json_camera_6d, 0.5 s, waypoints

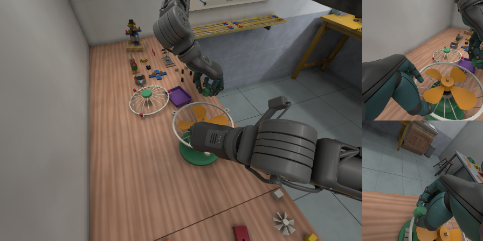R 85 -100 558, 1 64 77, 98 14 -13, 18, tips 15 28 124, 24 62 125, 6 62 125, -10 43 56. L 74 43 445, 15 19 97, 96 21 -19, 33, tips 15 -14 124, 15 -80 125, 6 -44 73, -10 -40 65. Base. Camera 560, -1 -64 -76
{"right": {"position": [0.085, -0.100, 0.558], "rotation": [0.187, -0.756, 0.628, 0.982, 0.138, -0.125], "gripper": 0.018, "thumb": [0.015, 0.028, 0.124], "index": [0.024, 0.062, 0.125], "middle": [0.006, 0.062, 0.125], "ring": [-0.010, 0.043, 0.056]}, "left": {"position": [0.074, 0.043, 0.445], "rotation": [0.241, -0.959, 0.153, 0.959, 0.210, -0.190], "gripper": 0.033, "thumb": [0.015, -0.014, 0.124], "index": [0.015, -0.080, 0.125], "middle": [0.006, -0.044, 0.073], "ring": [-0.010, -0.040, 0.065]}, "base": [0.000, 0.000, 0.000]}

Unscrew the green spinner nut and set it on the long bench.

{"right": {"position": [0.099, -0.107, 0.654], "rotation": [0.769, -0.498, 0.400, 0.638, 0.582, -0.503], "gripper": 0.004, "thumb": [0.016, 0.045, 0.119], "index": [0.022, 0.053, 0.122], "middle": [0.006, 0.054, 0.122], "ring": [-0.010, 0.043, 0.056]}, "left": {"position": [0.080, -0.012, 0.488], "rotation": [0.635, -0.623, 0.456, 0.771, 0.480, -0.418], "gripper": 0.032, "thumb": [0.015, -0.014, 0.124], "index": [0.015, -0.079, 0.125], "middle": [0.006, -0.044, 0.074], "ring": [-0.010, -0.040, 0.066]}, "base": [0.000, 0.000, 0.000]}
